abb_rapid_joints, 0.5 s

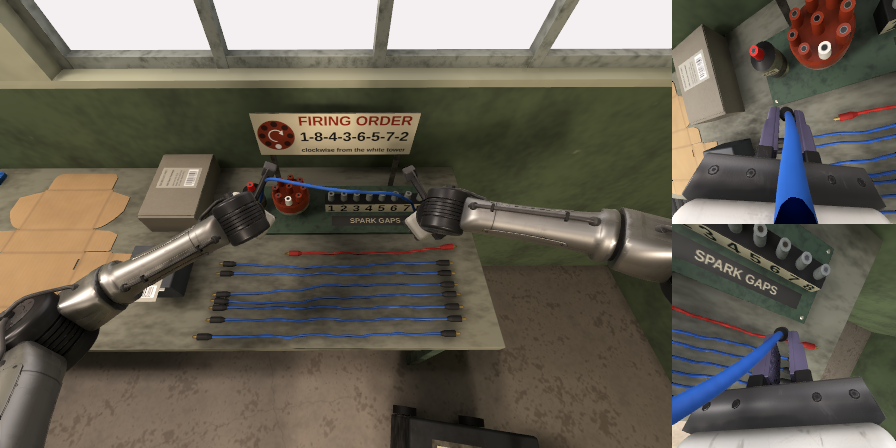R joints 88 39 -110 100 54 -62 40, 596 -201 139, 47 -5 -88, 51 -80 31, 14. L joints 57 36 -66 104 28 -89 26, 598 188 164, 59 16 -79, -39 -80 -46, 14. Torso joints 395. Base. Head 0 58. Camera 229 0 710, 53 0 -85, 0 -100 0
T_ROB_R: MoveAbsJ [87.7,39.0,-109.9,100.3,54.5,-62.0,39.5], vmax, fine, tool0;
T_ROB_R: g_MoveTo 14.1;
T_ROB_L: MoveAbsJ [56.5,35.6,-66.4,104.2,27.9,-88.6,26.1], vmax, fine, tool0;
T_ROB_L: g_MoveTo 14.4;
Set_torso [395.0];
Set_base [0.0,0.0,0.0];
Set_head [-0.1,57.9];

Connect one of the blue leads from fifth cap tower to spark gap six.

T_ROB_R: MoveAbsJ [82.2,35.6,-102.2,86.8,59.4,-51.7,46.5], vmax, fine, tool0;
T_ROB_R: g_MoveTo 0.2;
T_ROB_L: MoveAbsJ [57.7,21.5,-57.4,81.3,30.9,-80.6,37.6], vmax, fine, tool0;
T_ROB_L: g_MoveTo 0.0;
Set_base [-0.1,0.1,0.0];
